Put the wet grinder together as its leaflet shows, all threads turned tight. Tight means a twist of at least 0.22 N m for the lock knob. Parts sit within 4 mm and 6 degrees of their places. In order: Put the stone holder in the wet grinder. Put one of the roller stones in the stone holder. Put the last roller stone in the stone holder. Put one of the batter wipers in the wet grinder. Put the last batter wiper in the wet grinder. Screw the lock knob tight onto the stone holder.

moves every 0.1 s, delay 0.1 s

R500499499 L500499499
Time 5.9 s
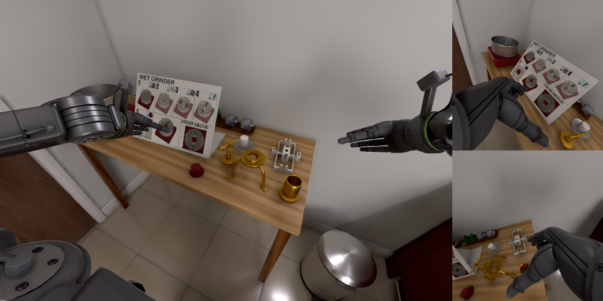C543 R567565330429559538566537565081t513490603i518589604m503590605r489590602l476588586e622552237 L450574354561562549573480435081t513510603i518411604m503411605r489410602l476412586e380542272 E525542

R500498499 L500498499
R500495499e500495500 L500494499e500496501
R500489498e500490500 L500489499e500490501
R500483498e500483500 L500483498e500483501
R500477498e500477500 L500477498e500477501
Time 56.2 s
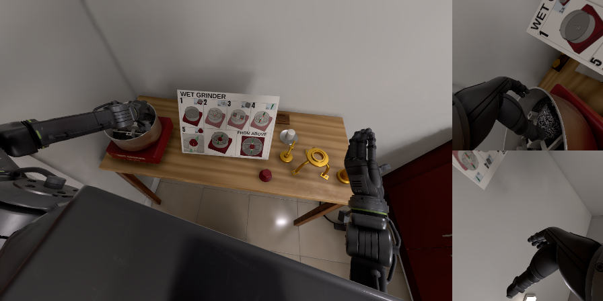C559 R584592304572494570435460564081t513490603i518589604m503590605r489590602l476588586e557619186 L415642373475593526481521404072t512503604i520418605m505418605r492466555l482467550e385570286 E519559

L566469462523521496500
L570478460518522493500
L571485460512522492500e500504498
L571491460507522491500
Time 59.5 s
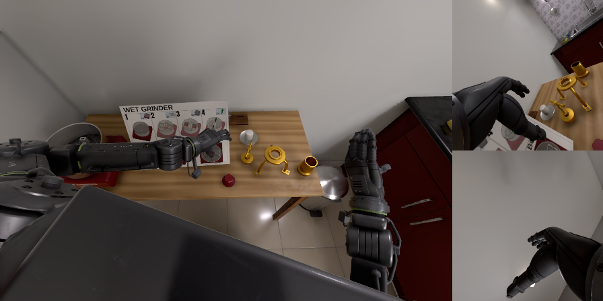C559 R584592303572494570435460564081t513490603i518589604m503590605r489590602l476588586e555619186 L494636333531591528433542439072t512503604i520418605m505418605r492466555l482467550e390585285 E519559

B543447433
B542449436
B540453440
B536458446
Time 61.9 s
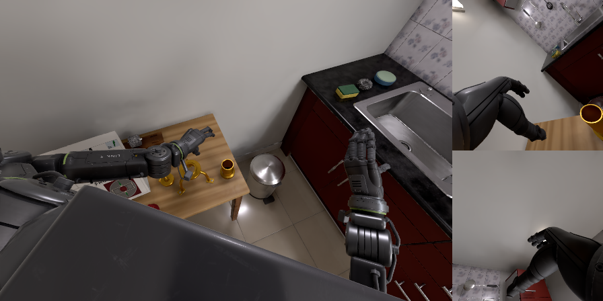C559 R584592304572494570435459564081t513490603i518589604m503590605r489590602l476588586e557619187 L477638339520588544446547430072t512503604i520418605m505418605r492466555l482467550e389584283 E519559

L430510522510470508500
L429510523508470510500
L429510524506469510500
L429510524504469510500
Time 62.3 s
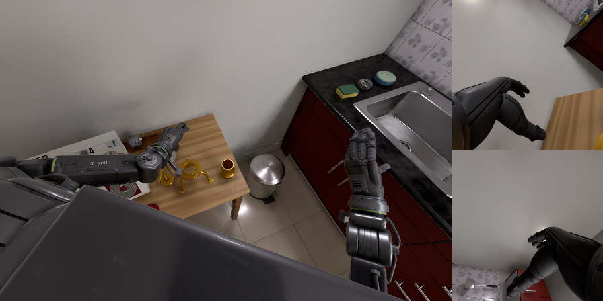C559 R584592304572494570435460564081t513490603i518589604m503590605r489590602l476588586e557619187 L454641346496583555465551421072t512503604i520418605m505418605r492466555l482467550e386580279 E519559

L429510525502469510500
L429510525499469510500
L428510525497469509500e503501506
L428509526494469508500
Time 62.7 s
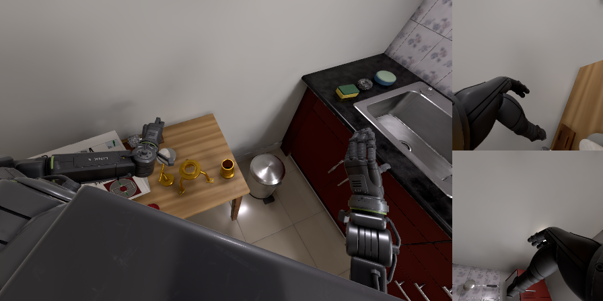C559 R584592304572494570435460564081t513490603i518589604m503590605r489590602l476588586e557619187 L430644354470581551488550414072t512503604i520418605m505418605r492466555l482467550e385580278 E519559

L428509526492469507500
L429508526489469506500
L432508525487470505500
L439507523486474503500
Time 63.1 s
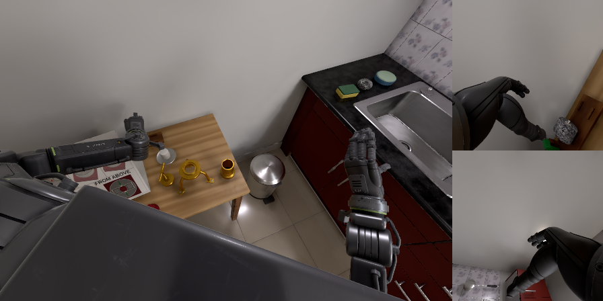C559 R584592304572494570435460564081t513490603i518589604m503590605r489590602l476588586e557619186 L407648362451581531514542410072t512503604i520418605m505418605r492466555l482467550e387580280 E519559

L448506520486478501500
L460504515488483500500
L472502510491488500500
L484501505494493500500
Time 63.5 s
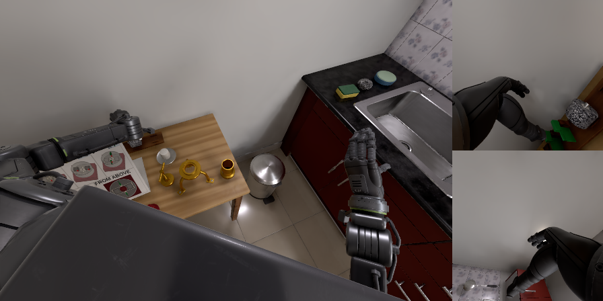C559 R584592304572494570435460564081t513490603i518589604m503590605r489590602l476588586e557619186 L390650367445583506535529411072t512503604i520418605m505418605r492466555l482467550e390583284 E519559

L493500502
hold
hold
hold
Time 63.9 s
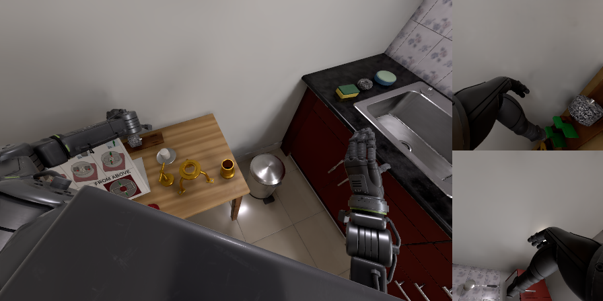C559 R584592304572494570435460564081t513490603i518589604m503590605r489590602l476588586e557619186 L387650368445583500538526411072t512503604i520418605m505418605r492466555l482467550e391584286 E519559

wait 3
L501498499
hold
hold
L502487499
L502474499501500500500
L504457500
L505454501
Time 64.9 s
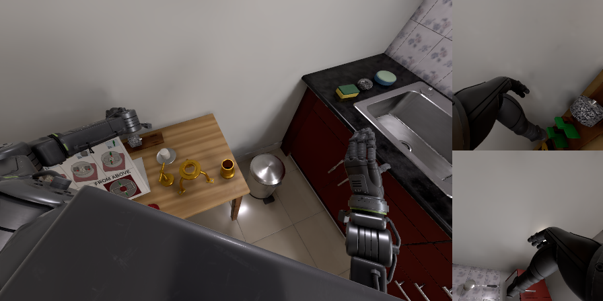C559 R584592304572494570435460564081t513490603i518589604m503590605r489590602l476588586e557619186 L387648368445583501538526411072t512503604i520418605m505418605r492466555l482467550e390583286 E519559

L505485501e498492503
L505526502
L504560501500501500500
L503574501
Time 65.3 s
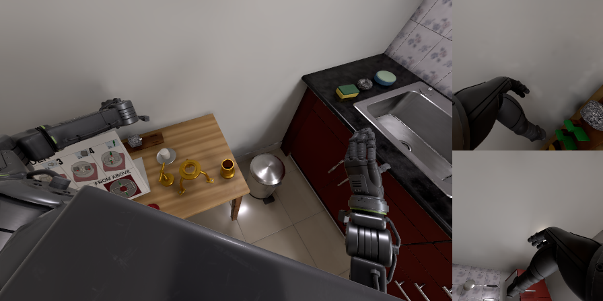C559 R584592304572494570435459564081t513490603i518589604m503590605r489590602l476588586e557619187 L388641369445584501539527412072t512503604i520418605m505418605r492466555l482467550e389579286 E519559

L502571499
L502562498500501500500
L502548498
L502535498
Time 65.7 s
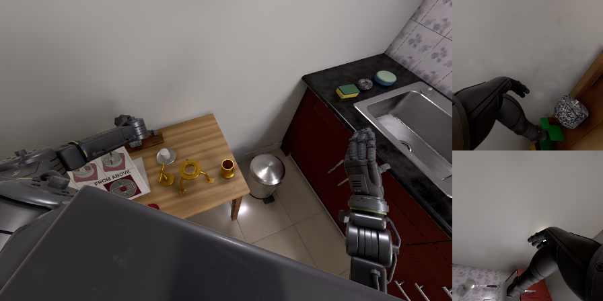C559 R584592304572494570435460564081t513490603i518589604m503590605r489590602l476588586e557619186 L389663369445584501538526411072t513503604i520418605m505418605r492466555l482467550e398593287 E519559

L502521498
hold
hold
hold
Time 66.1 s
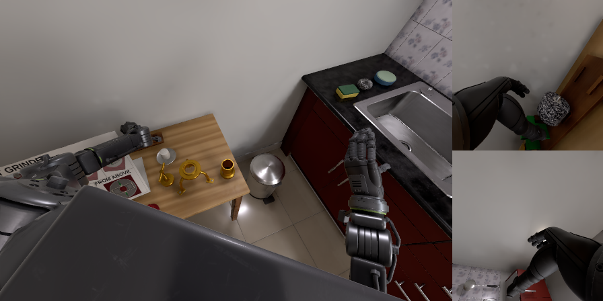C559 R584592304572494570435460564081t513490603i518589604m503590605r489590602l476588586e557619186 L389673369445584501538526411072t512503604i520418605m505418605r492466555l482467550e403598288 E519559

hold
L499507501
L498516504
L497524506
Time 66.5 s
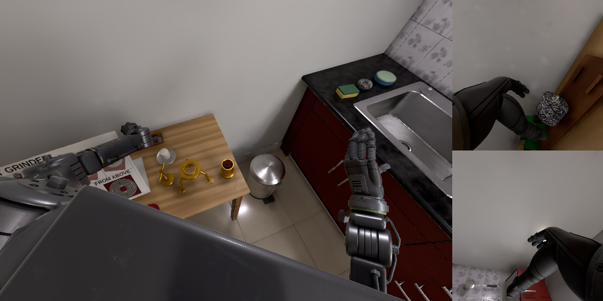C559 R584592304572494570435460564081t513490603i518589604m503590605r489590602l476588586e557619186 L389674370445584501537526411072t512503604i520418605m505418605r492466555l482467550e404599288 E519559

L498527506
L499524506
L499518504
L500511502
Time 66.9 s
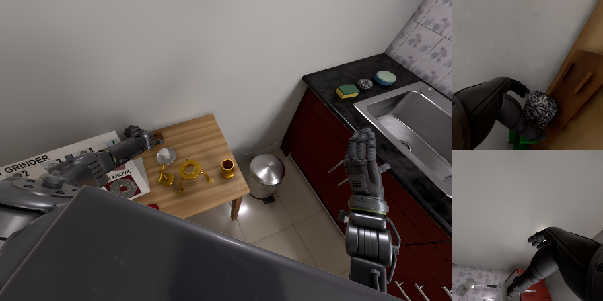C559 R584592304572494570435460564081t513490603i518589604m503590605r489590602l476588586e557619186 L388682372445584501538526411072t513503604i520418605m505418605r492466555l482467550e412603291 E519559

hold
hold
hold
hold
Lt500496500i500503500m500502500
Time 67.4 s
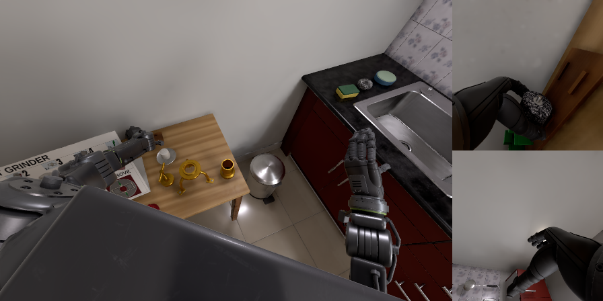C559 R584592304572494570435460564081t513490603i518589604m503590605r489590602l476588586e557619186 L388685372445584501537526411072t513503604i520419605m505418605r492466555l482467550e416605293 E519559

Lt500494500i500505500m500505500
Li500505500
Lt500495500i500505500m500505500
Lt500494500i500505500m500505500
Li500505500m500505500
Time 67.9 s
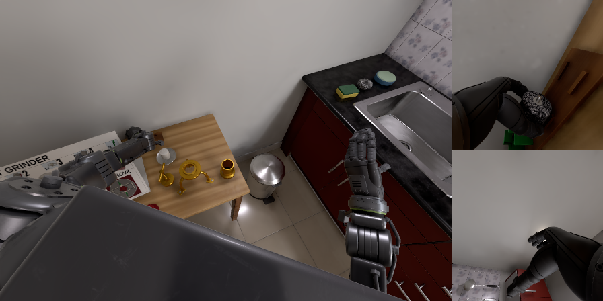C559 R584592304572494570435460564081t513490603i518589604m503590605r489590602l476588586e557619186 L388685372445584501537526411059t513496604i520425605m505424605r492466555l482467550e415605293 E519559

Lt500495500i500505500m500505500
Lt500501500i501500500m500505500
Lt500495500i500502500m500502499
Lt501483499i499508500m500507499r500500498l500500499
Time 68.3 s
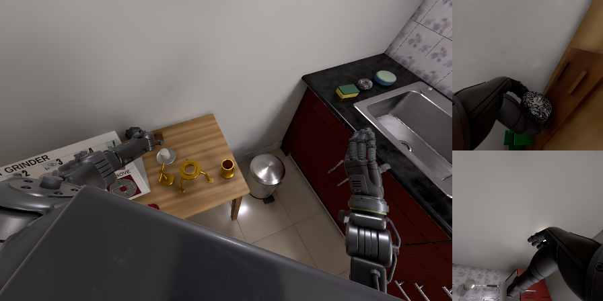C559 R584592304572494570435460564081t513490603i518589604m503590605r489590602l476588586e557619186 L388684372445584501537526411055t513494604i520427605m505428606r492466555l482467550e415605293 E519559

Lt502471495i499514499m500512497l500500498
Lt502468493i499516498m500514497r500500497
L500497499i499517498m500515497l501500498
L500491499t502469493i498518498m500516497r500500498l501500498
L500481499r500500498
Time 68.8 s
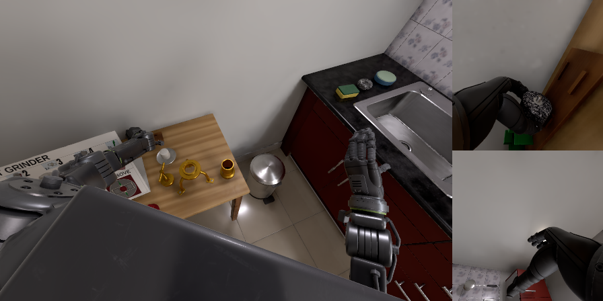C559 R584592304572494570435460564081t513490603i518589604m503590605r489590602l476588586e557619186 L388684372445584501538526411050t512491604i520428605m505429605r492466553l482467548e415605293 E519559

L500467499499500500500m500515497r500500498l500500498e470482493
L500453498499501500500e462474492
L501439497i499517498r499500498l500500498e456465491
L502428497498502499500
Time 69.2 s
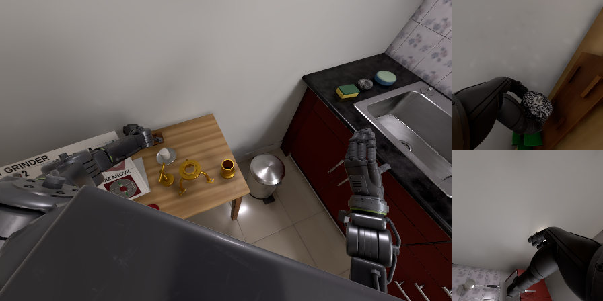C559 R584592303572494570435460564081t513490603i518589604m503590605r489590602l476588586e557619186 L388677372445584501537526411050t513492605i520428605m505430605r492466551l483467546e408600291 E519559

L502421497498503499500r500500498l500499498
L503417497497504499500
L503416496497504500500
L503415496497505500500t503468492r500499499l500499499
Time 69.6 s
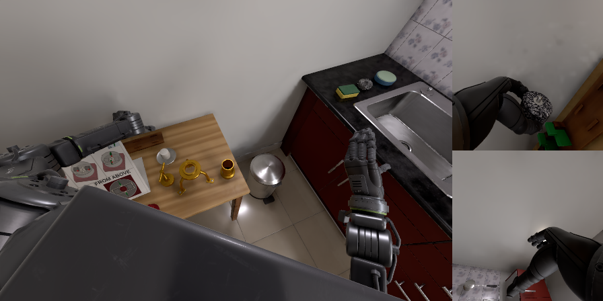C559 R584592303572494570435460564081t513490603i518589604m503590605r489590602l476588586e557619186 L388654372446584501535524409050t513492605i520428605m505430605r492466548l482466544e394587288 E519559

L503414495497505500500
L503414495497506500500
L504415495497506500500
L504415495496507500500r499499499
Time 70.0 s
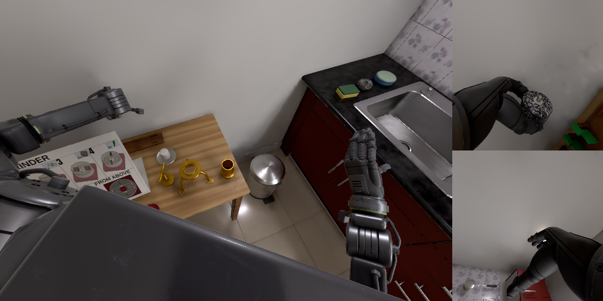C559 R584592303572494570435460564081t513490603i518589604m503590605r489590602l476588586e557619186 L389628371447584501530521407050t514491605i520428605m505430605r492465548l482465543e385569285 E519559

L504415494496507499500
L505414494495508499500
L506414493495508499500
L506415492495509499500
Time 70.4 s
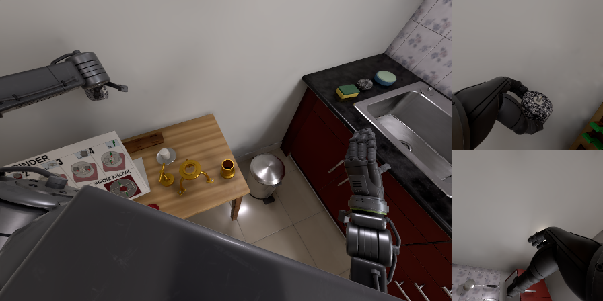C559 R584592304572494570435460564081t513490603i518589604m503590605r489590602l476588586e557619186 L390602370447585502523516404050t514491605i520428605m505430605r491465547l482465543e381551282 E519559

L508417490495509499500
L509428488495510499500t501469493r500499500e502455485
L510470488494511500500e504457487
L509516490494511500500e504470493
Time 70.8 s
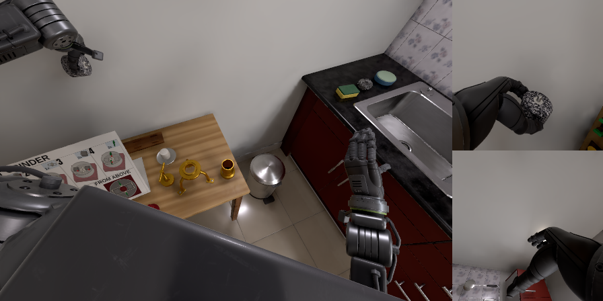C559 R584592304572494570435460564081t513490603i518589604m503590605r489590602l476588586e557619186 L392577367448586502513510401050t514491605i520428605m505430605r491464547l482465543e380538278 E519559

L507551493494511499500
L504563496495510499500
L502556497496509499500
L502543497497507499500
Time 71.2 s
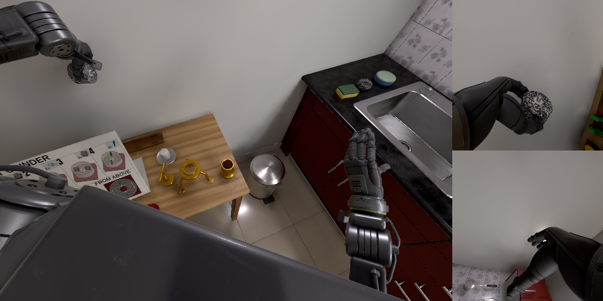C559 R584592304572494570435460564081t513490603i518589604m503590605r489590602l476588586e557619186 L394587366449586502501504400050t514491605i520428605m505430605r491464547l482465543e381532277 E519559

L502527497498505499500
L502515497t500468493
L501509498499502500500
L501508498499502500500
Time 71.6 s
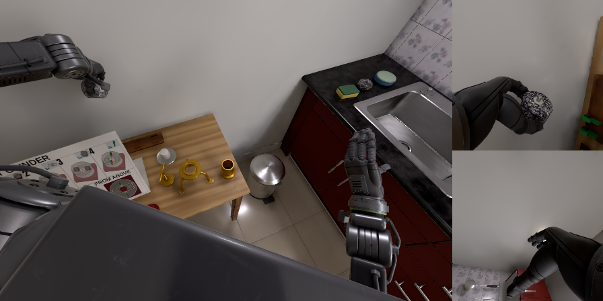C559 R584592303572494570435460564081t513490603i518589604m503590605r489590602l476588586e557619186 L395599365450586503495501400050t514491605i520428605m505430605r491464547l482465543e381535278 E519559

L501508499
L501507499
L501506498499501500500
L501506498
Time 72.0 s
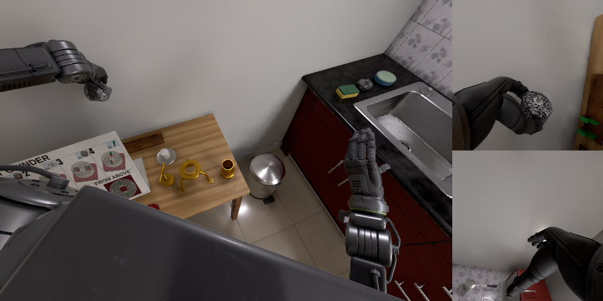C559 R584592304572494570435460564081t513490603i518589604m503590605r489590602l476588586e557619186 L395602365450587503493500400050t513491605i520428605m505430605r491464547l482465543e381537278 E519559

L501506498499502500500
L501506498
L501504498
hold
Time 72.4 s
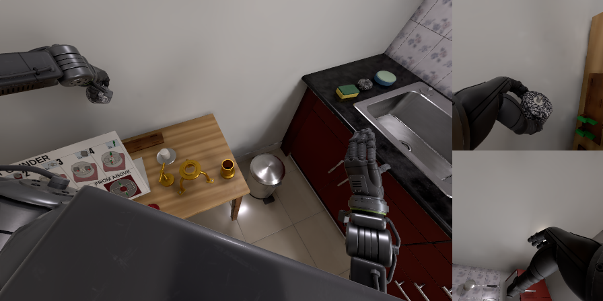C559 R584592304572494570435460564081t513490603i518589604m503590605r489590602l476588586e557619186 L394604365450587503491498400050t513491605i520428605m505430605r491464547l482465543e380538279 E519559

hold
hold
hold
B498502502
B493508509
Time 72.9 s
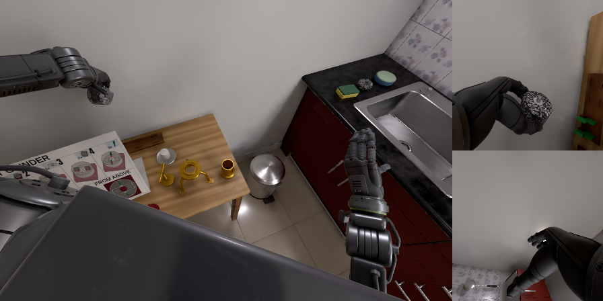C559 R584592304572494570435460564081t513490603i518589604m503590605r489590602l476588586e557619186 L395605365450587503491498400050t513491605i520428605m505430605r491464547l482465543e380538279 E519559

B486516520
B478524531
B470531540
L495499497 B463538548
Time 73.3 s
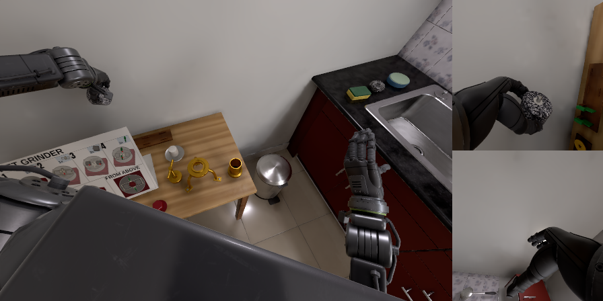C560 R583592303572495570435459564081t513490603i518589604m503590605r489590602l476588586e555619185 L394605364450586503491498400050t513491605i520428605m505430605r491464547l482465543e378538277 E519559

B458543555
B455546559
B452548562
Lt502468492 B451549564
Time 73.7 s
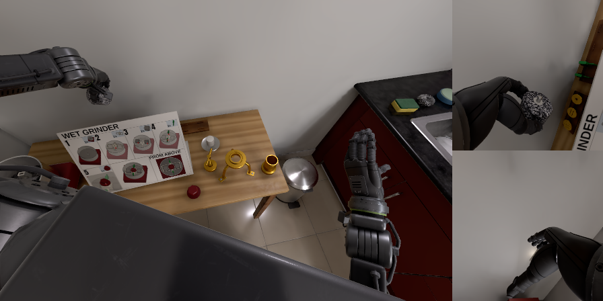C560 R584592303572494570435460564081t513490603i518589604m503590605r489590602l476588586e557619185 L394605365450587503491498400050t513491605i520428605m505430605r491464547l482465543e381538278 E519559

B452548564
B454546560
B458543555
B463539549
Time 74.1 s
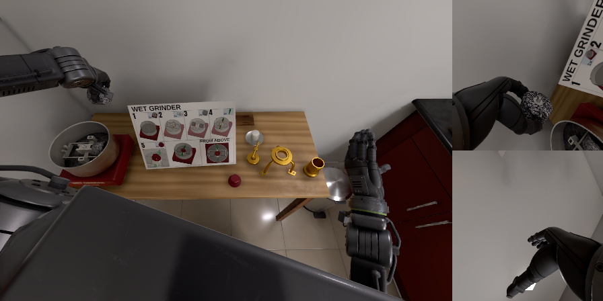C559 R584592303572494570435460564081t513490603i518589604m503590605r489590602l476588586e558619186 L395605365451587503491498400050t513491605i520428605m505430605r491464547l482465543e381538279 E519559

B469532542
L504498500500500501500 B476525533
B483518523
B491510512
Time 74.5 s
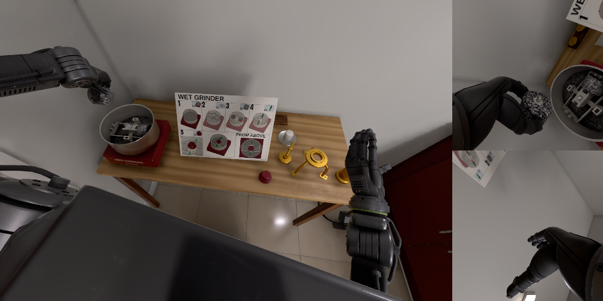C559 R585591304572494569435460564081t513490603i518589604m503590605r489590602l476588586e559619186 L396605365451587503491499400050t513491605i520428605m505430605r491464547l482465543e382538279 E519559

hold
hold
hold
hold
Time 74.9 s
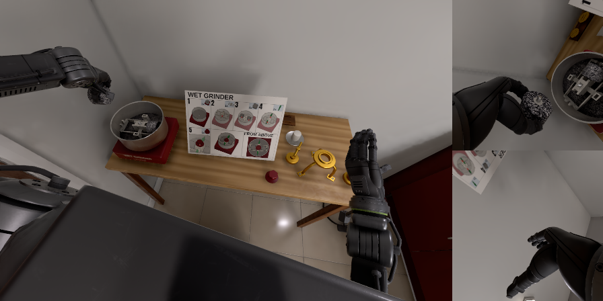C559 R585592303572494569435459564081t513490603i518589604m503590605r489590602l476588586e558619186 L395605365450586503491498400050t513491605i520428605m505429605r491464547l482465543e381539279 E519559

hold
hold
hold
Lt503469492
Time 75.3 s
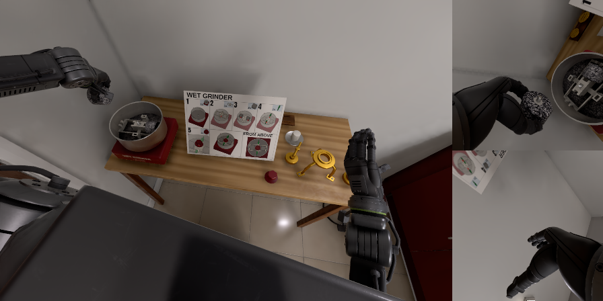C559 R584592304572494570435460564081t513490603i518589604m503590605r489590602l476588586e557619186 L394605365450587503491498400050t513491605i520428605m505429605r491464547l482465543e381539279 E519559

hold
hold
hold
hold
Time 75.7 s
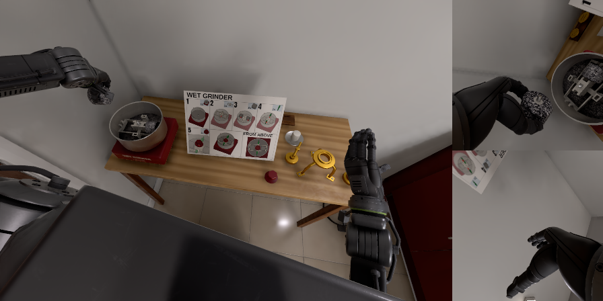C559 R584592304572494570435460564081t513490603i518589604m503590605r489590602l476588586e557619186 L395605365450586503491498400050t514491604i520428605m505430605r491464547l482465543e380539279 E519559

L500508501501500501500
L499519504503500501500
L497534509504500502500
L496545513505501502500
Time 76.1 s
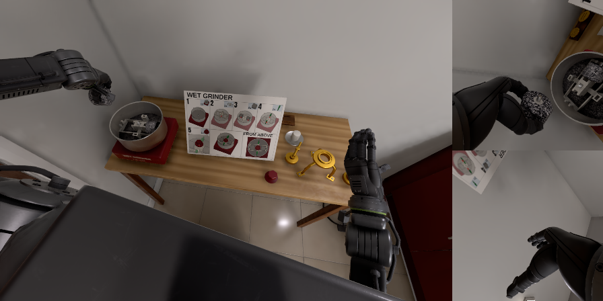C559 R584592304572494570435460564081t513490603i518589604m503590605r489590602l476588586e557619186 L394608366449586504491499400050t514491604i520428605m505430605r491464547l482465543e380541280 E519559

L494557516
L493564517
L493567518
L494565517499500500500
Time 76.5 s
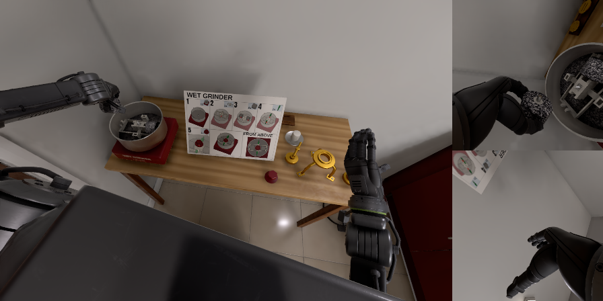C559 R584592304572494570435460564081t513490603i518589604m503590605r489590602l476588586e557619186 L392624371448585507490503400050t514491604i520428605m505430605r491464547l482465543e381556283 E519559

L496557514497501499500
L497547511496501499500t500469493
L499534506
L500522503
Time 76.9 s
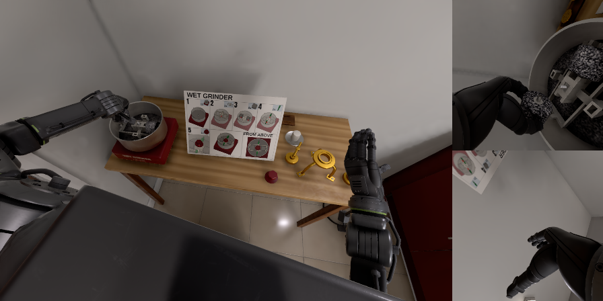C559 R584592303572494570435460564081t513490603i518589604m503590605r489590602l476588586e557619186 L390644376449586505490500400050t514491604i520428605m505430605r491464547l482465543e387574286 E519559

L501512500
hold
hold
hold
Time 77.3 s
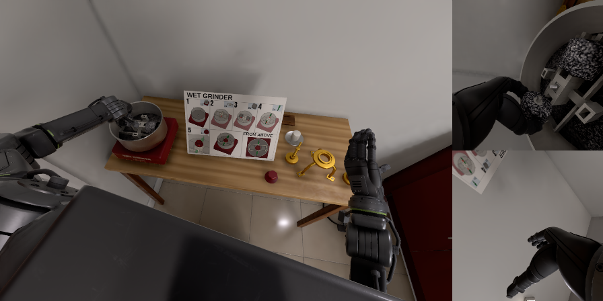C559 R584592303572494570435460564081t513490603i518589604m503590605r489590602l476588586e557619186 L390650377449586504490499401050t513491604i520428605m505430605r491464547l482465543e390579287 E519559

hold
L501505499501500501500
L501512499501500503500
L501516499
